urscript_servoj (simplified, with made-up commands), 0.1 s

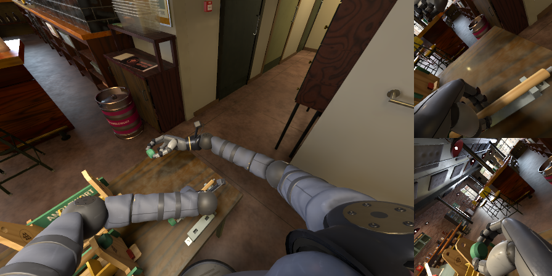R joints 41 25 -53 70 140 -46 -7, 555 27 254, -44 90 -1, 90 44 0, 27, tips 16 26 124, 24 68 125, 6 67 125, -10 43 56, -22 42 51. L joints 58 -2 -109 89 27 -97 128, 407 -66 38, 0 0 -100, -91 -42 0, 13, tips 14 -32 124, 23 -60 125, 6 -61 125, -10 -41 61, -21 -40 55. Torso joints 829. Base. Camera 126 -30 722, 65 -26 -72, -37 -93 0
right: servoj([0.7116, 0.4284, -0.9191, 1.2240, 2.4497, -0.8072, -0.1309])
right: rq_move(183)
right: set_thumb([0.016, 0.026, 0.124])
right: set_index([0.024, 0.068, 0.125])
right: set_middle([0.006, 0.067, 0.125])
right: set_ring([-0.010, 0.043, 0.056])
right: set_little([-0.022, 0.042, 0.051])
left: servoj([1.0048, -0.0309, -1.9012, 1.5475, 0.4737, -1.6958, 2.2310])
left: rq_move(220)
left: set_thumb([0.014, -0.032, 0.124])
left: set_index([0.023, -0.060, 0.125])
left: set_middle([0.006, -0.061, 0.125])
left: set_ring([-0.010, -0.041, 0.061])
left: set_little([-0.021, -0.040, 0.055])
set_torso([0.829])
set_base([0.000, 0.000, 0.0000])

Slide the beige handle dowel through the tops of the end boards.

right: rq_move(222)
right: set_thumb([0.017, 0.042, 0.120])
right: set_index([0.022, 0.060, 0.123])
right: set_middle([0.006, 0.060, 0.122])
right: set_ring([-0.011, 0.043, 0.056])
left: servoj([1.0425, -0.0457, -1.9426, 1.5464, 0.5195, -1.6765, 2.2679])
left: rq_move(255)
left: set_thumb([0.016, -0.046, 0.119])
left: set_index([0.022, -0.053, 0.123])
left: set_middle([0.005, -0.054, 0.122])
left: set_ring([-0.010, -0.041, 0.058])
left: set_little([-0.021, -0.040, 0.054])
set_base([0.000, 0.000, -0.0003])
